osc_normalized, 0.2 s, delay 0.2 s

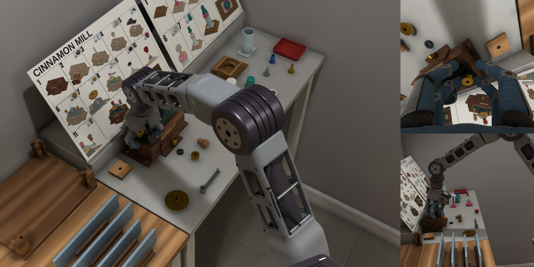R 910 -170 93, 18 -11 -98, 52 86 0, 31, tips 18 -23 147, 18 23 147, -18 18 146, -18 -18 146. Camera 252 534 1194, 36 -55 -75, -83 -55 1

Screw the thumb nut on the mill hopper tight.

[0.000, 0.000, 0.000, 0.000, 0.000, 0.000, 0.52, 0.000, 0.000, 0.000, 0.000, 0.000, 0.000, 0.000, 0.000, 0.000, 0.000, 0.000, 0.000]
